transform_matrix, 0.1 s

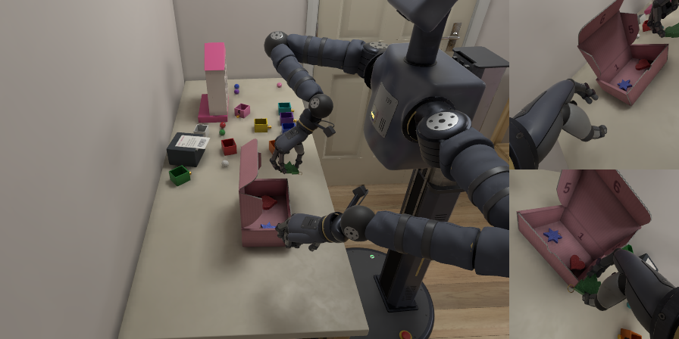R 367 -58 117, 0 0 -100, 97 23 0, 34, tips 15 16 124, 24 61 127, 6 70 125, -10 43 56, -22 42 51. L 389 262 131, 6 -23 -97, -85 50 -17, 55, tips 15 -12 124, 24 -81 126, 6 -82 125, -10 -40 66, -21 -39 59. Base. Camera 541 875 849, -6 -79 -62, -100 9 -2
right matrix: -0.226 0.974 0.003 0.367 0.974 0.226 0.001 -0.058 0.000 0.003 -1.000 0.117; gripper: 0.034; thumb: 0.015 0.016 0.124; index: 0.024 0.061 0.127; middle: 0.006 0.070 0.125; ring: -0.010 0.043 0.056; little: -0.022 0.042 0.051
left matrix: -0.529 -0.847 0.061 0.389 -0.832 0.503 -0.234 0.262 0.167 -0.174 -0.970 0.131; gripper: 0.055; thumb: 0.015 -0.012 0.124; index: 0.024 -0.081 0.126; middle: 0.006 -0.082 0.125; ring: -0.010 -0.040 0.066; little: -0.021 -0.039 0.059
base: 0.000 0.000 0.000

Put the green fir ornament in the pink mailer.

right matrix: -0.264 0.965 0.001 0.373 0.965 0.264 0.000 -0.020 -0.001 0.001 -1.000 0.116; gripper: 0.019; thumb: 0.017 0.026 0.123; index: 0.022 0.050 0.123; middle: 0.006 0.068 0.124; ring: -0.010 0.044 0.056; little: -0.021 0.041 0.051
left matrix: -0.529 -0.846 0.062 0.389 -0.832 0.503 -0.234 0.262 0.167 -0.175 -0.970 0.131; thumb: 0.015 -0.013 0.125; index: 0.024 -0.082 0.126; little: -0.021 -0.040 0.059
